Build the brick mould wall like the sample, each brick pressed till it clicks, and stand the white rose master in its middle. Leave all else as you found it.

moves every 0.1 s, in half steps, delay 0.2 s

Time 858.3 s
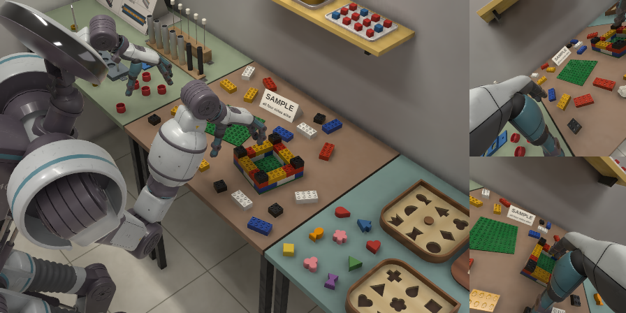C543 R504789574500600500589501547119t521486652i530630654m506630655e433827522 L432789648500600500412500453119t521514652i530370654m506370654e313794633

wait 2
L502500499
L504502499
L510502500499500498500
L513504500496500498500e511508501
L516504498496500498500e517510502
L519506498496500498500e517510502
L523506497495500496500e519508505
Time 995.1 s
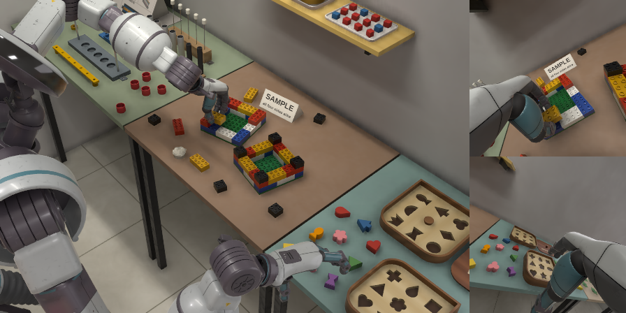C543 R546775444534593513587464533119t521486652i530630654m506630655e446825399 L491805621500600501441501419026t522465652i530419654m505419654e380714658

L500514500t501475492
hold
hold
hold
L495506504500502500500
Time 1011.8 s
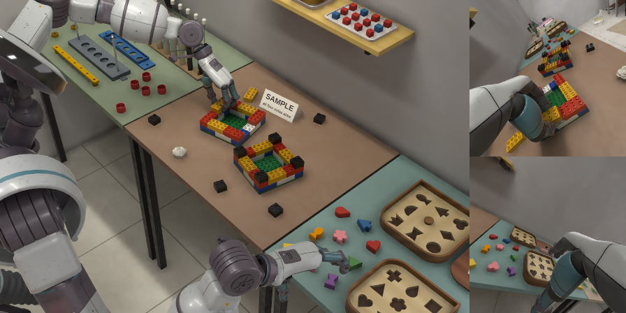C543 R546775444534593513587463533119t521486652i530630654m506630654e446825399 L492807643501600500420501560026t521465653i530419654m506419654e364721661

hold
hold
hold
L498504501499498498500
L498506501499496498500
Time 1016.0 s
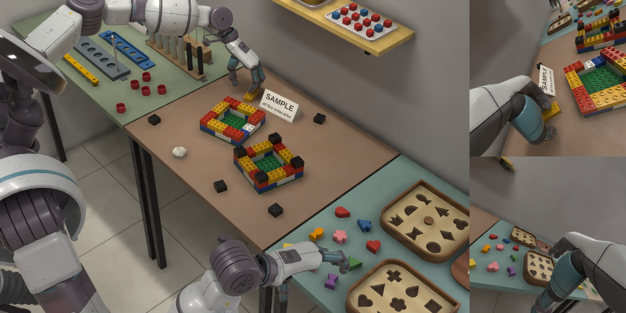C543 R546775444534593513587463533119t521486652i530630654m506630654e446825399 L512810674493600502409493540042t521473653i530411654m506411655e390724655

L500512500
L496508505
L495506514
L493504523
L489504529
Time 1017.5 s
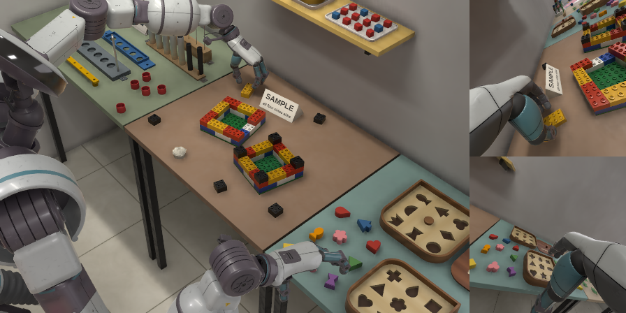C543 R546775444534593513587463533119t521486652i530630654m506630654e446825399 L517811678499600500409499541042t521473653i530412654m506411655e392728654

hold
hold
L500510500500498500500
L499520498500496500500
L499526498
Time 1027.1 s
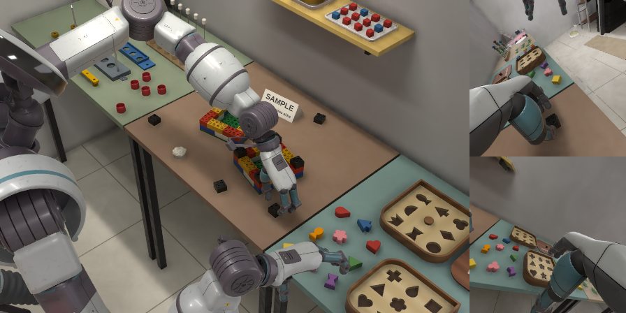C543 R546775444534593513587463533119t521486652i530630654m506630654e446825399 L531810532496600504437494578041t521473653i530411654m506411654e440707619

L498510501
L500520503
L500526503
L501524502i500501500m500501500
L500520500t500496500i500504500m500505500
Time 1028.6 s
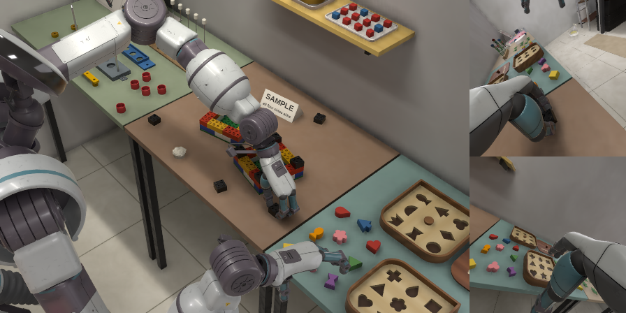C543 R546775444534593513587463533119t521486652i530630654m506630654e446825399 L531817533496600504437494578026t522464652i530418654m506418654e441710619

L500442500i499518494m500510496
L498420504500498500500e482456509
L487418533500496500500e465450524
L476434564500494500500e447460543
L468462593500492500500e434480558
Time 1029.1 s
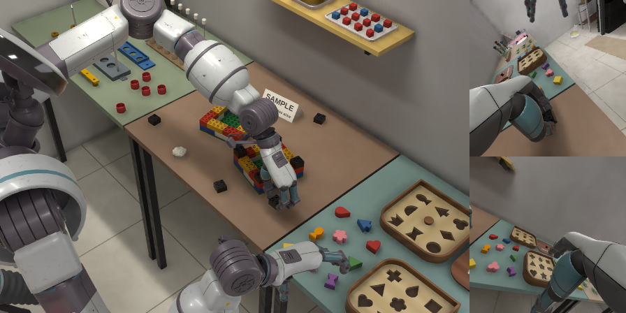C543 R546775444534593513587463533119t521486652i530630654m506630654e446825399 L531803534496600504437494577026t522465653i530419655m506419654e436701622

L465484605500490500500e429498565
L463498609498490501500e428506563
L462500608498490501500e424504558
L460504606500490500500e423506554
L462500608500490500500e425510550
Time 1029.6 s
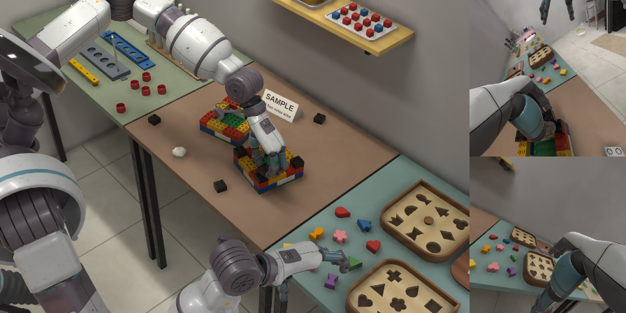C543 R546775445534593513587463533119t521486652i530630654m506630654e445825399 L523796559497600503431495572026t522465653i530419655m506419654e417699638

L463498609501492502500e427514546
L463502609500490503500e426514542
L462504608500490500500e428516538
L462504605500490500500e430518534
L467514596501492502500e438518527
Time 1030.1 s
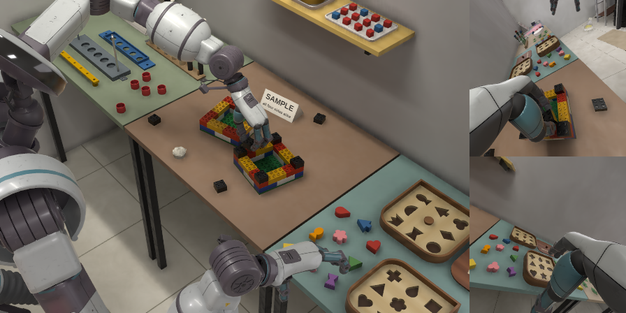C543 R546775445534593513587463533119t521486652i530630654m506630654e446825399 L513797588496600503424495565026t522465653i530419655m506419654e396703650

L471530580501492502500e453522521
L483532551e474520512
L494530522e495512504
L499520506t501475492
hold
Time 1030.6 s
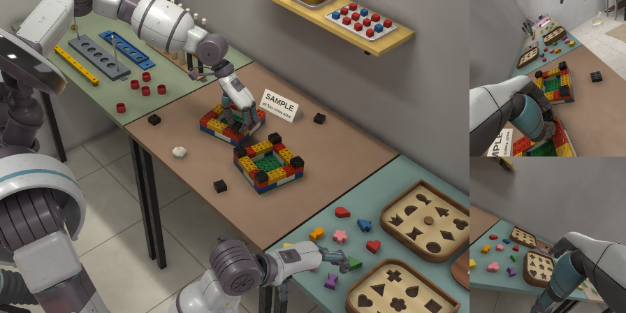C543 R546775445534593513587463533119t521486652i530630654m506630654e446825399 L506801608496600503421495561026t522465653i530419655m506419654e386707655

hold
hold
L498504501
L498508501499500498500
L497508500
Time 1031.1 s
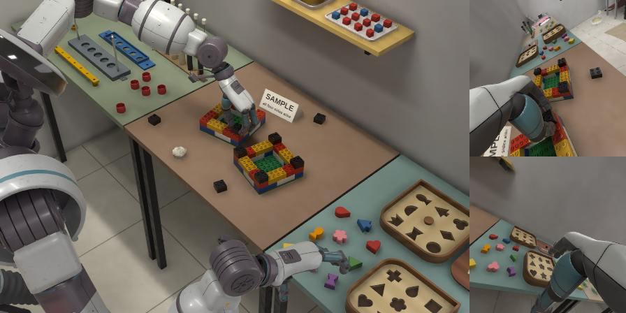C543 R546775444534593513587463533119t521486652i530630654m506630654e446825399 L505804609496600503421495561026t521465653i530419654m506419654e386708655

L500506500
hold
hold
L498504501
hold
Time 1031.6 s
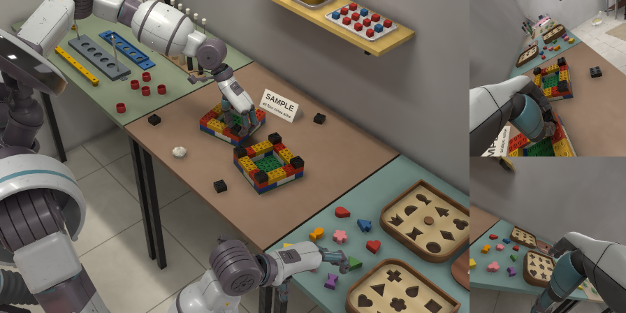C543 R546775444534593513587463533119t521486652i530630654m506630654e446825399 L505805609497600503421496561026t521465653i530419654m506419654e386709655

L499504498
L500504497
L502504499
L502504503
L500512503
L498522501
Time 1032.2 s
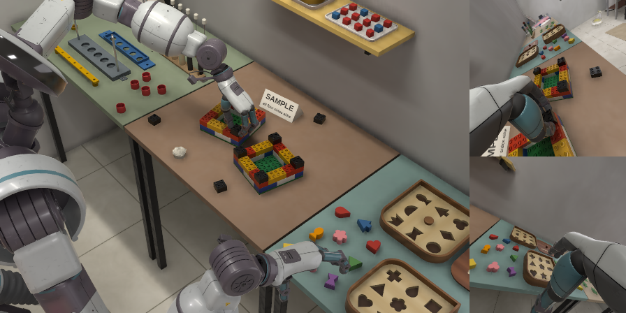C543 R546775444534593513587463533119t521486652i530630654m506630654e446825399 L505805609497600503421496561026t521465653i529419654m506419654e386709655

L499534498
L499540498
L498542501t504473492
hold
hold
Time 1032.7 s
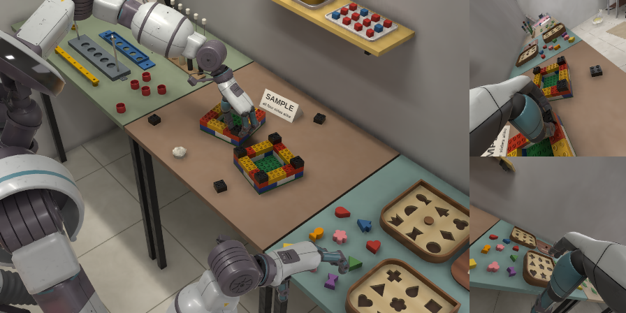C543 R545775444534593513587463533119t521486652i530630654m506630654e445825399 L505806609497600504420495560026t520466652i529420654m506420654e387710655

hold
L497522502t503479495i500512497m500506498e498508501
L497506502t501493499i500504499m500502500e494500502
L498502501t500501500i500500499m501500500
L497502500i500499500m500499500
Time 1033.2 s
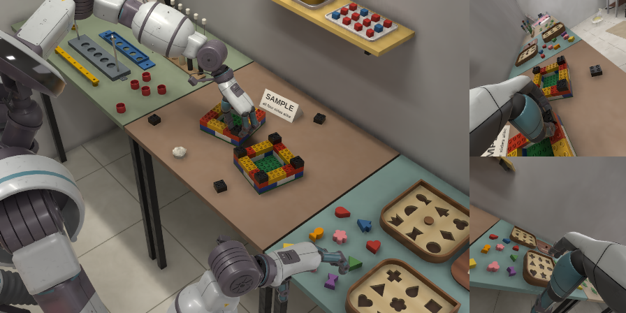C543 R545775444534593513587463533119t521486652i530630654m506630654e446826399 L505806609496600504420495560026t520466653i529420654m505420654e387710655

L497498500t499501500
L499490498m500499500
L502476499496496498500t500502500i500499500m500498500
L503464498494494495500t501500500i500501500m500499500
L502470499i500504500
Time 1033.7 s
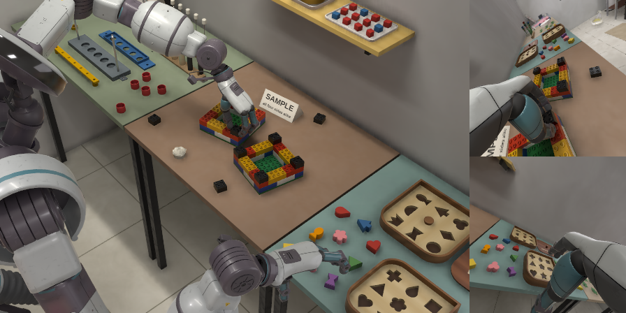C543 R546775444534593513587463533119t521486652i530630654m506630654e445825399 L505805608497600502420496560031t520469653i529418654m506418654e386709655

L502484499500498500500i500508500
L500494500i500504500
Lt501489498i500503499m500504499
L500502500t500499500i501500500m500501500
Lt500497500i500503500m500504500
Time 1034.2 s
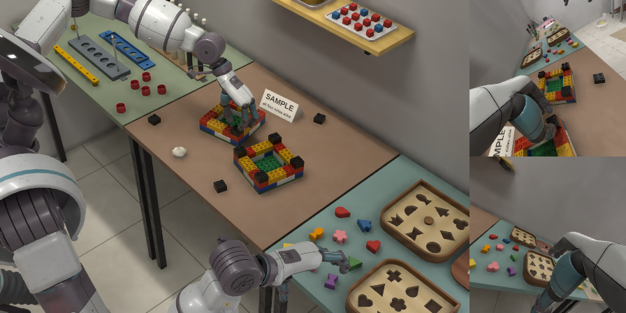C543 R546775444534593513587463533119t521486652i530630654m506630654e445825399 L506799608498600500419498558026t521467653i529424654m506418654e383708656

Lt500498501i500502501m500506501
Lt500492501i500503501m500504501
Lt500497500i500502500m500505500
L500502500t500496500m500504500
L500504500t500495499i500504499m500503499
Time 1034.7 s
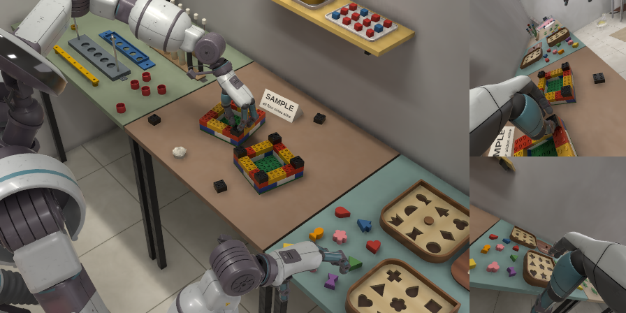C543 R546775444534593513587463533119t521486652i530630654m506630654e445825399 L506799608498600500419498558014t521460653i530427655m506424655e384708656

L500508500t501485496i500510497m500504498e502496499
L500510500t500499500i500499500m500501500
L500518500t500499500i499500500m500501500
L500524500t501495498i500503499m500503499
L498534501t499504501i500499500m501500500
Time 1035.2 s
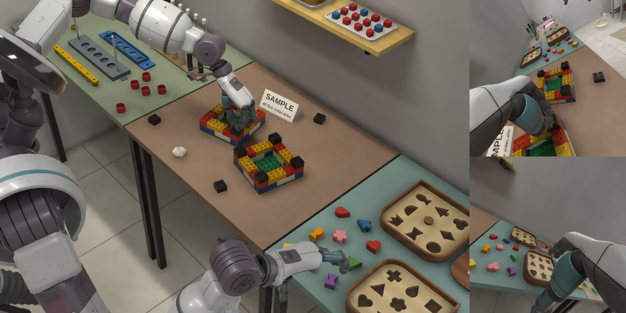C543 R546775444534593513587463533119t521486652i530630654m506630654e446825399 L506801608498600500419498558003t522452651i530430654m506428654e384708656

L498542501499500498500t500498500i500501500m500501500
L497542502493500490500t500501501i500498500
L496542505487500487500t500500501i500501500
L496544505490500490500t501499501
L501544502
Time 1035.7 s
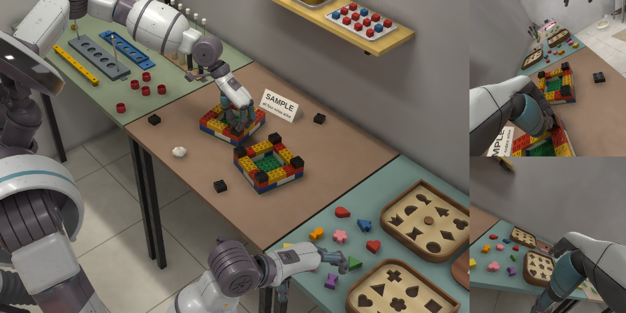C543 R545775444534593513587463533119t521486652i530630654m506630654e445825399 L505801608504600497418505558000t521450650i530432653m506429654e381712657

Lt499508503i500496501m500498501
Lt499510504
L503540498t499507503i500499501m500501501
L501528502t499502502i500504500m500505500e501506502
L501516502t500500502e502498499
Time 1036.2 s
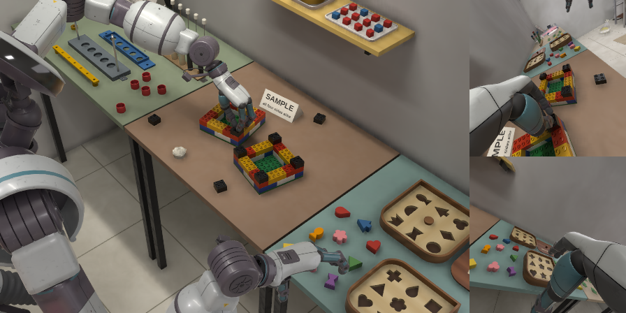C543 R545775444534593513587463533119t521486652i530630654m506630654e445825399 L505801608505600495419507558003t522451652i530428654m506428655e380713658

L501502502500500500500i500505500m500506500
L502490499t499499501i500504500
L499482496500498500500t499501500i500501500m500501500
L497478490500494500500t500497499i500502499m500500499
L493484475500486500500t500504500i500495500m500493500
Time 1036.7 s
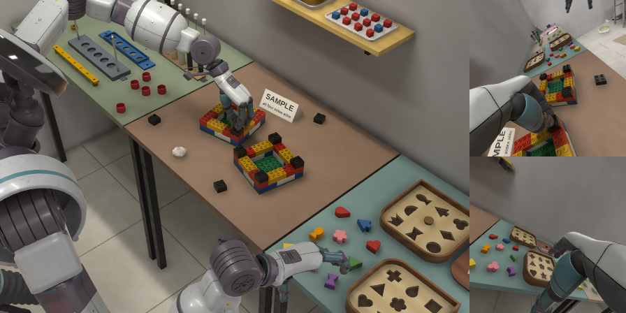C543 R546775444534593513587463533119t521486652i530630654m506630654e446825399 L506799608504600495419506558000t522451653i530434655m506435655e380711657

L491492462500478500500t500515501i500491500m500483501e498460494
L489498453500472500500t500520500i500476501m500478501e504464492
L487500447500470500500t500518500i500481500m500483500e508470491
L485504444500470500500e505488496
L486504443500468500500e507522502
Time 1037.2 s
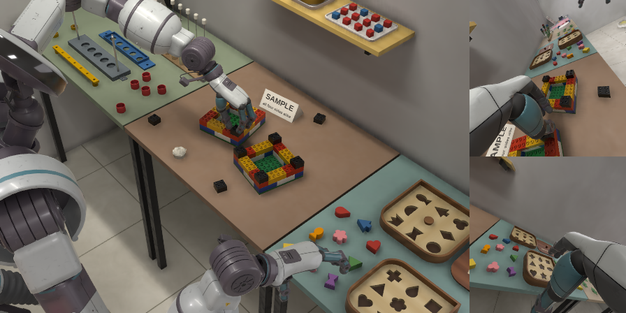C543 R546775444534593513587463533119t521486652i530630654m506630654e446825399 L503796600505600496410506542028t522466654i530419655m506417655e379703656

L486506443500466500500e509544505
L487504440500462500500
L484504434500460500500
L485502431502460499500
L485504431502460499500
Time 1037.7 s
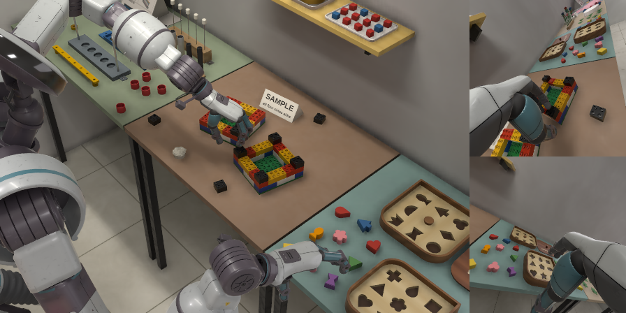C543 R546775445534593513587463533119t521486652i530630654m506630654e445825399 L499797582505600498400505508041t521473653i530411655m506412655e384709656

L484506429501460502500e571512478
L482508431501462502500e581504468
L483514432501462502500e590508459
L485528438501464502500e586516461
L490546455501474502500e573530464
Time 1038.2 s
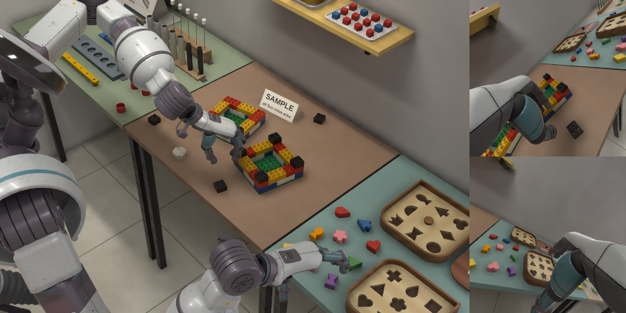C543 R546775445534593513587463533119t521486652i530630654m506630654e446825399 L494799564506600501404506472041t521473653i530411655m506411655e402713650

L492556473501484502500e551536474
L497546490
L499528498
L498512501
hold
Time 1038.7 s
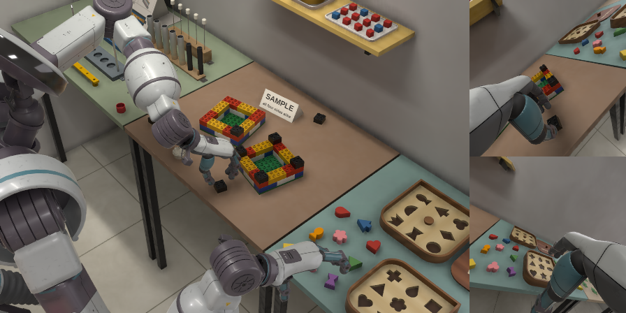C543 R546775445534593513587463533119t521486652i530630654m506630654e446825399 L493809558505600502409505459041t521473653i530411655m506411655e413720644

hold
L500502500
hold
hold
hold
hold
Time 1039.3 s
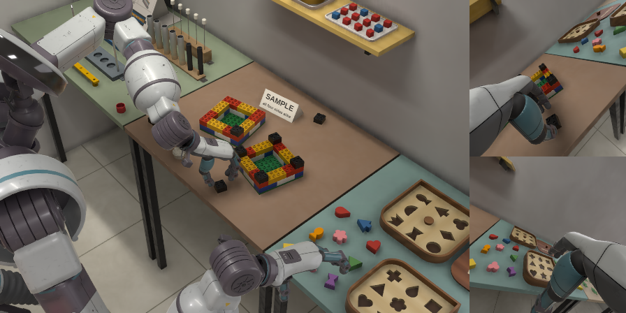C543 R546775444534593513587463533119t521486652i530630654m506630654e446825399 L492810558505600502409505460041t521473653i530411655m506411655e413720644

L501510502500498500500
L501520502
L500524500
L500522500t500497500i500502500m500502500e506510495
L500518500t500493500i500505500m500506500
L499514498t500490500i500508500m500509500
Lt500489500i500510500m500511500
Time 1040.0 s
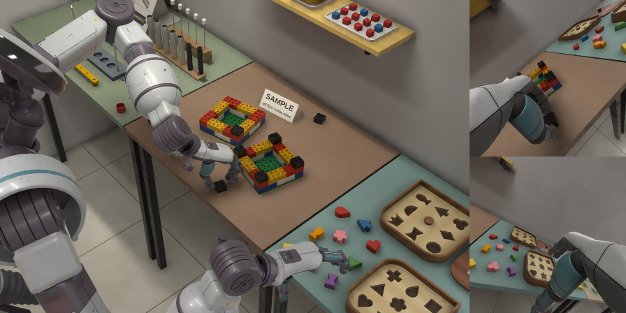C543 R546775445534593513587463533119t521486652i530630654m506630654e446825399 L492814558505600502409505459040t521472653i530412655m506412655e414723644

Lt500499500i500510500m500502500
Lt501491497i500505498m500503498
L500504500t502480493i500510496m501505496
Lt503470490i500514494m501508496
hold
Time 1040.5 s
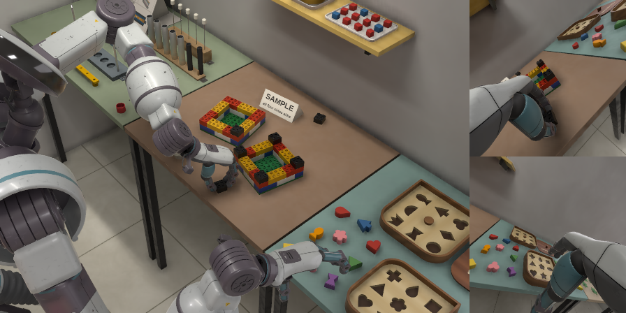C543 R546775444534593513587463533119t521486652i530630654m506630654e446825399 L492816558505600502409505459028t521467653i530419655m505419655e414724643

L500498500i499517495m500510497
L500490500
L500476500
L498452504e493466500
L498432514500496500500e480456510
